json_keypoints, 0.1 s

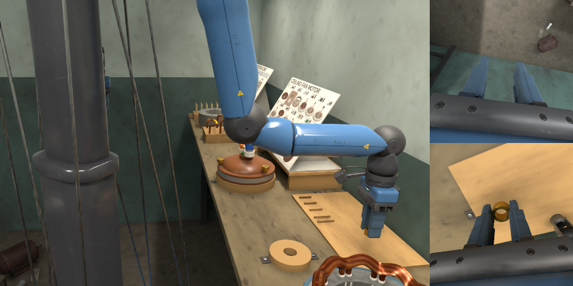R 292 -552 63, 0 -1 -100, 85 53 -1, 26. L 348 456 218, 19 18 -97, -67 74 1, 40. Base. Camera -520 -591 515, 81 49 -32, 52 -85 2
{"right": {"points": [292.5, -551.2, 183.1, 272.9, -564.5, 63.2, 311.7, -540.0, 63.0]}, "left": {"points": [326.0, 435.0, 334.3, 328.1, 478.5, 218.5, 368.5, 434.3, 218.2]}, "base": [0.0, 0.0, 0.000]}

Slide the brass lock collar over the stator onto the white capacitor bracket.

{"right": {"points": [315.0, -501.2, 199.7, 300.8, -514.3, 79.6, 330.3, -488.8, 79.7]}, "left": {"points": [326.3, 435.8, 334.0, 328.3, 479.1, 218.2, 368.7, 434.9, 217.9]}, "base": [-0.1, 0.1, 0.000]}
